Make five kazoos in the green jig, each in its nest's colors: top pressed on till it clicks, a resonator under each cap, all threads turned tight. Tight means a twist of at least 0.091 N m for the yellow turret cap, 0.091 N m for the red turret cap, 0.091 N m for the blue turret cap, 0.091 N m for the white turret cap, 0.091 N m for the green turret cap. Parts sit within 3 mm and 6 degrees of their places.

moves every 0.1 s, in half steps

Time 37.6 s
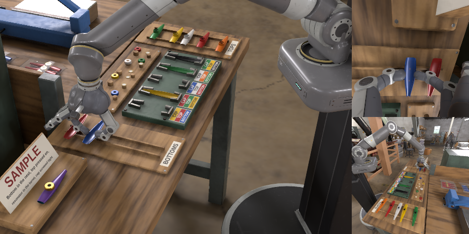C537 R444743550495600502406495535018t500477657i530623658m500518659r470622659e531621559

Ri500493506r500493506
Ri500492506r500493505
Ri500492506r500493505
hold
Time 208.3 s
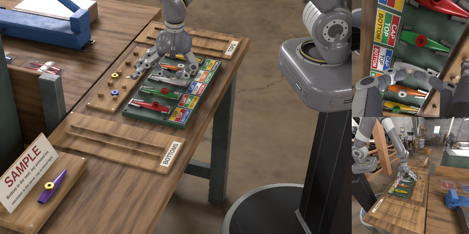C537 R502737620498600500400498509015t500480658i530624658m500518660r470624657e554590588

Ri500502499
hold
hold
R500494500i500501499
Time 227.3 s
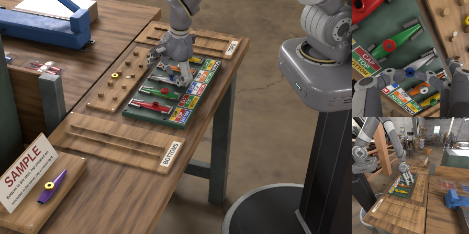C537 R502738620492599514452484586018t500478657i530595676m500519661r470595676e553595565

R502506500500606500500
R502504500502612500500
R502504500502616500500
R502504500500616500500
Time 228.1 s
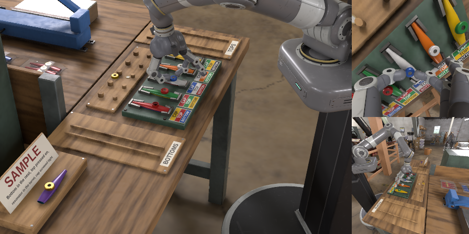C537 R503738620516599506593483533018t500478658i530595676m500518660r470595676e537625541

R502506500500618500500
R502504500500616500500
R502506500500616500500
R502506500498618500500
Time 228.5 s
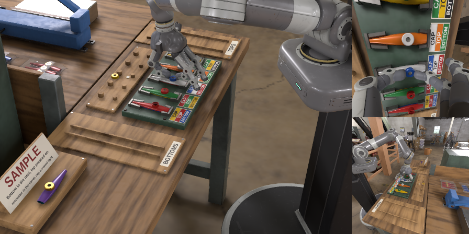C537 R503738620514599492584484448018t500478658i530595676m500518661r470595676e532636541

R502504500498604500500
R500504500498570500500
R498504498500538500500
R498504500500516500500
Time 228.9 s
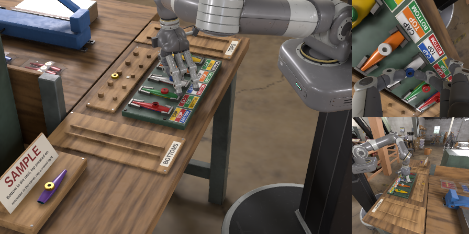C537 R503738620507599486546484413018t500478658i530595676m500519661r470595676e530642541

hold
hold
R500504500500506500500
R500504500500512500500
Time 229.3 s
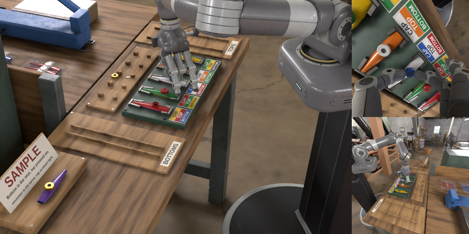C537 R503738620506599485541484410018t500478658i530595676m500519660r470595676e530643541

hold
hold
R498504500500508498500
R498504500500512498500
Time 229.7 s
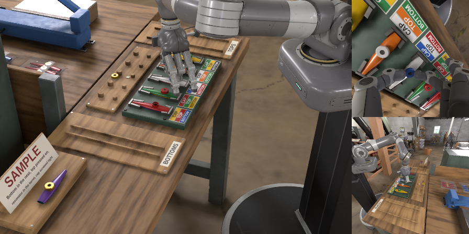C537 R503738620506599485536484408018t500478658i530595676m500519660r470595676e529643541

R498504500498510500500
hold
R498504500500502500500
hold
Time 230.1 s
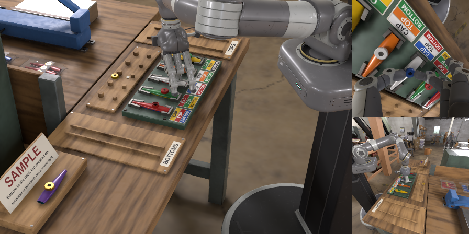C537 R503738620505599484533483407018t500478658i530595676m500519661r470595676e529644541

Rt500506498m500488494
R498502500t500502499m500496498
R498500500t500499500m500501500
Rt500498500m500502500
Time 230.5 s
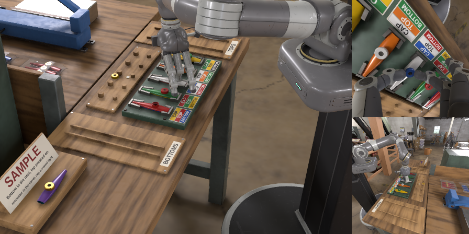C537 R503738620505599484533484407018t500478658i530595676m500519661r470595676e529644541

R500500500t500496500m500504500
Rt500495500m500505500
Rt500498500i500511494m500504500r500511494
Ri500517491r500517491
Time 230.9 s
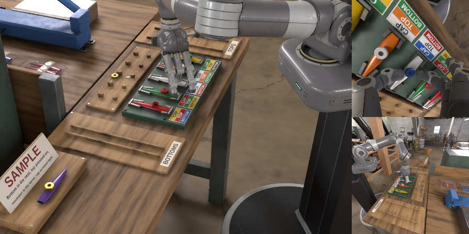C537 R503738620505599484532483407027t500474658i530597675m500523661r470597675e529644541

Ri500517490r500520488
R500498500i500515490r500516489
R500492500i500513490r500512491
R500484500500498500500t500505500i500511491m500495499r500509492
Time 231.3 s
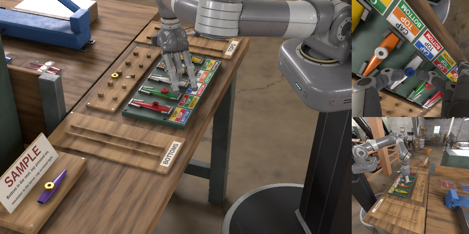C537 R503738620505599484532484407027t500474658i530618662m500524661r470619662e529643541

R496470502500490500500t500503499i500505496m500494497r500504496
R488460503502478500500t500511495i500497502m500482491r500498501
R473466508502450502500t500500499i500501499m500498499r500502499
R459480512504422502500t500508497i500497502m500487495r500498502
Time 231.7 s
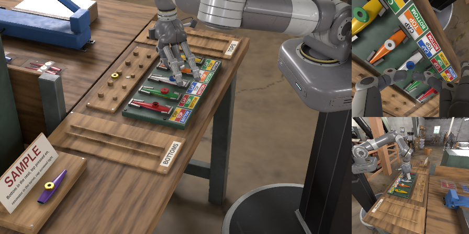C537 R500730621507599487552485416008t500481655i530621660m500512655r470622659e531636542

R448490515504402502500t500498503i500504497m500507505r500503498e500474520
R444496517504392504500i500503498
R442500517503390506500
R444500517501390508500
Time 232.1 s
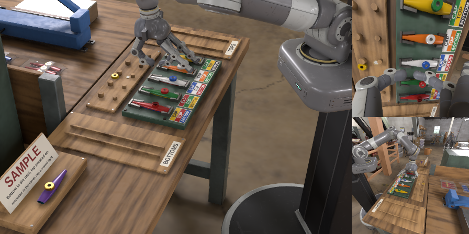C537 R488729625511599497597488479015t500480658i530625656m500518660r470625657e531630548

R444502517499390508500
R444504519499390508500
R444510517497390508500
R446516517497392508500
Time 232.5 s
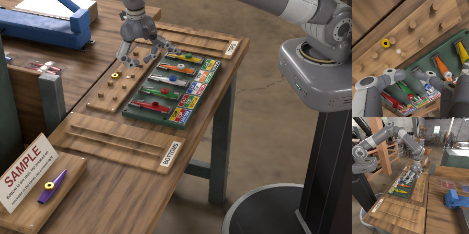C537 R475730629506600503579494560017t500479658i530625657m500519660r470625657e531622559

R448518517495400506500
R456516516496412504500e489494553
R471512511496440504500
R486506505498470504500
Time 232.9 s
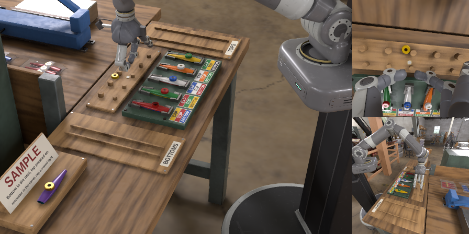C537 R465734632501600502526498596017t500479658i530625657m500519660r470625657e528620570

R496502502500488502500
hold
hold
R500500500
hold
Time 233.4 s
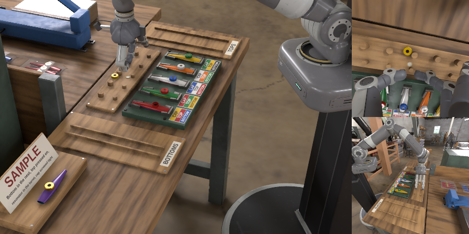C537 R465734632500600502521498598017t500479658i530625657m500519660r470625657e528620571

hold
R500512500
R500524500
R498534500
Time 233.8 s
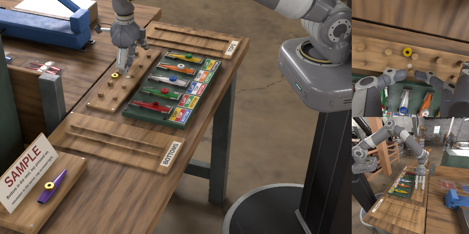C537 R464738632501600502521498598017t500479658i530625657m500519660r470625657e527621571

R498540500
R500536500
R500528500
R500516500
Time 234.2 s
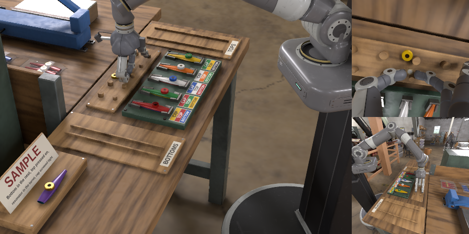C537 R464745632501600502521498598017t500479658i530625657m500519660r470625657e525626572

R500508500
hold
hold
Rt500505500m500496500
Rt500506500m500495500
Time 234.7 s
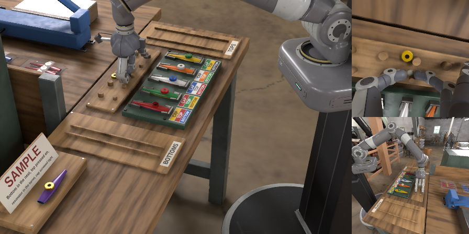C537 R464746632500600502521498598013t500481658i530625657m500517660r470625657e525626572

Rm500495500
Rt500504500m500495500
Rt500499500i500499501m500499499r500499501
Ri500498501r500498501
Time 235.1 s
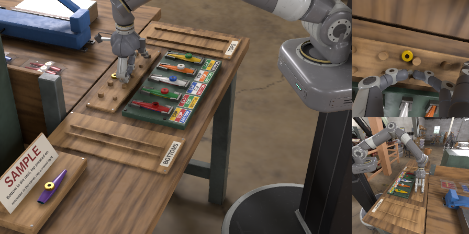C537 R464745632500600502521498598009t500483658i530624657m500516661r470625657e525626572

Ri500498502r500498502
Rr500498501
Ri500498502m500499500r500498502
Ri500499501
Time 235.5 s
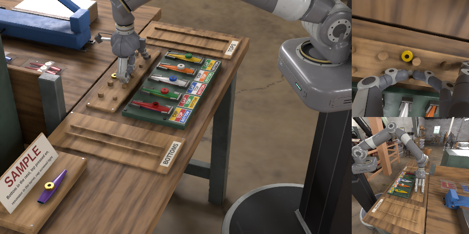C537 R464746632500600502521498598010t500482658i530622659m500515660r470622659e525626572

Rr500498501
Rr500499500
R500494500r500499500
R500482500
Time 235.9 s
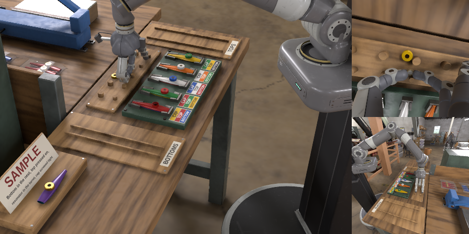C537 R464745632501600502521498598010t500482658i530623659m500515660r470620660e525626572

R500458498m500499499
R503438494500494500500t500501500
R512430479500476500500
R524438456500456500500m500499500
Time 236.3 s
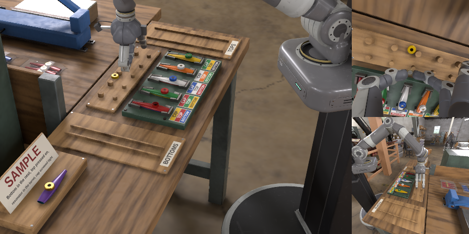C537 R466731629499600502509498600010t500482658i530623659m500515660r470620661e530617571

R535460431500434500500
R544482412500414498500e559438475
R547494404500406498500
R547500402500404498500
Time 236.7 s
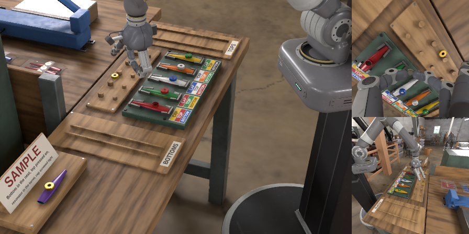C537 R476727609498600502445498584010t500482658i530623659m500515660r470620660e543603566

R549506404500404498500
R549512406500404498500
R544512412500410498500
R539510421500422498500
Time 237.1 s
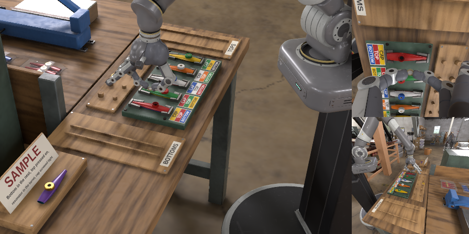C537 R485729591498600501406498534010t500482658i530623659m500515660r470620660e555593566

R527508448498448500500
R513504473498474500500
R505502490498492498500
hold
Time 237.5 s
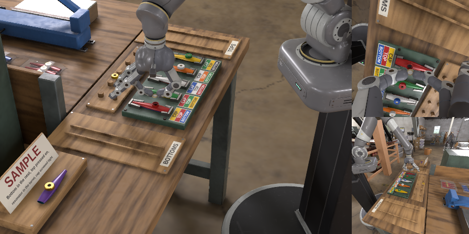C537 R489731583498600500400498508010t500482658i530623659m500515660r470620660e557591566

hold
hold
R500500502500500500500
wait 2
R500510500
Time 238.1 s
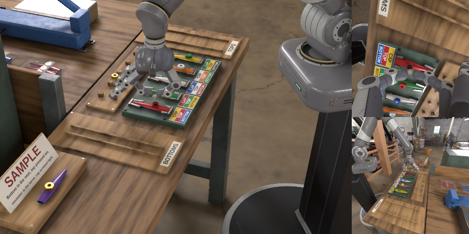C537 R489731583498600500400498508010t500482658i530623659m500515660r470620660e557591567

R502522500
R502528502
R502528502
R500520500
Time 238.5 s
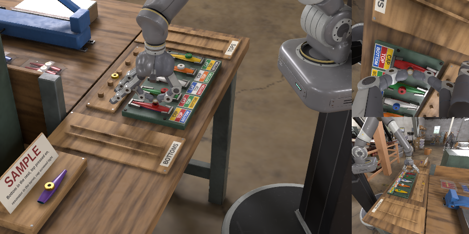C537 R489736584499600500400499508010t500482658i530623659m500515660r470620660e554594566

R500510500
Rm500499500
R500500500t500499500m500501500
Rt500497500m500502500
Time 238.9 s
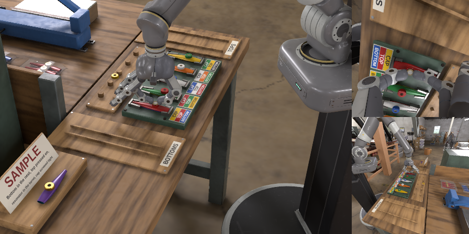C537 R489738584498600500400498508010t500482658i530623659m500515660r470620660e553594566

Rm500503500
Ri500501499r500502498
Rr500504497
Ri500502498
